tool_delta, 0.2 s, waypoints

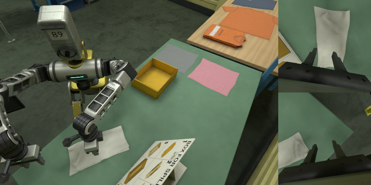R -423 704 206, 0 100 -1, -98 0 -22, 50. L -182 705 281, 0 100 1, -22 -1 98, 50. Base. Camera 1622, 1 76 65, 100 -2 0

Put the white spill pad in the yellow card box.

R483482500500501497500 L496494500500500513500 B500500500
